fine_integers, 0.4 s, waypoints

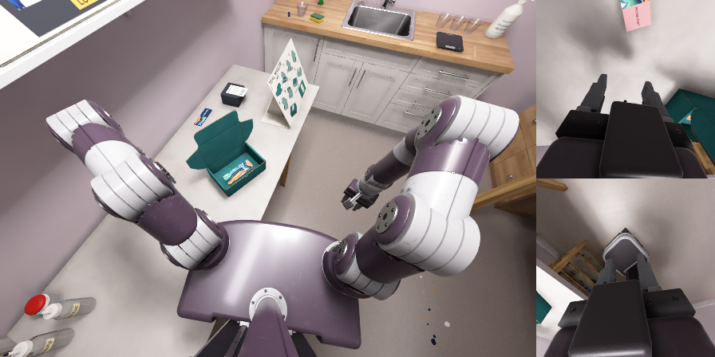R 312 -273 139, 0 0 -100, -54 -84 0, 40. L 290 500 107, 1 -1 -100, 84 -55 1, 64. Base. Camera 6 10 846, 46 7 -88, 14 -99 0
31249,-27317,13855,30149,-8814,73,4017,28981,49962,10657,27531,14926,39,6386,0,0,0

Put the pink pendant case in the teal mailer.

31253,-27262,13865,30151,-8819,71,4017,34318,56362,9835,23857,20398,187,6386,-20,2,-1
